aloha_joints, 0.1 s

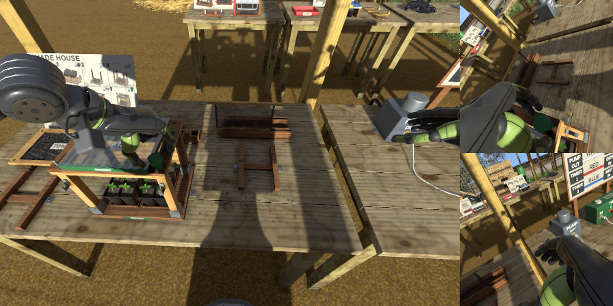R joints 112 101 -105 131 55 -44 108, 454 -360 316, 57 58 -58, 71 -70 0, 79, tips 15 0 124, 21 94 125, 4 94 125, -12 93 122, -28 95 107. L joints 135 64 -126 131 94 -48 20, 389 177 273, 2 3 -100, -71 70 1, 42, tips 15 -18 125, 24 -76 126, 6 -76 125, -10 -40 66, -22 -39 60. Torso joints 462. Base. Head 2 48. Camera 100 2 609, 67 3 -74, 4 -100 0
[2.361, 1.112, -2.201, 2.281, 1.638, -0.843, 0.354, 0.44, 0.015, -0.018, 0.125, 0.024, -0.076, 0.126, 0.006, -0.076, 0.125, -0.010, -0.040, 0.066, -0.022, -0.039, 0.060, 1.948, 1.770, -1.830, 2.289, 0.955, -0.773, 1.886, 0.82, 0.015, 0.000, 0.124, 0.021, 0.094, 0.125, 0.004, 0.094, 0.125, -0.012, 0.093, 0.122, -0.028, 0.095, 0.107, 0.462, 0.000, 0.000, 0.000, 0.041, 0.833]

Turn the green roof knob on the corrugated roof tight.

[2.252, 1.086, -2.038, 2.377, 1.357, -1.059, 0.929, 0.44, 0.015, -0.018, 0.125, 0.024, -0.076, 0.126, 0.006, -0.076, 0.125, -0.010, -0.040, 0.066, -0.022, -0.039, 0.060, 1.949, 1.770, -1.829, 2.289, 0.956, -0.774, 1.885, 0.82, 0.015, 0.001, 0.124, 0.021, 0.094, 0.125, 0.004, 0.094, 0.125, -0.012, 0.094, 0.122, -0.028, 0.096, 0.107, 0.461, 0.000, 0.000, 0.000, 0.041, 0.833]
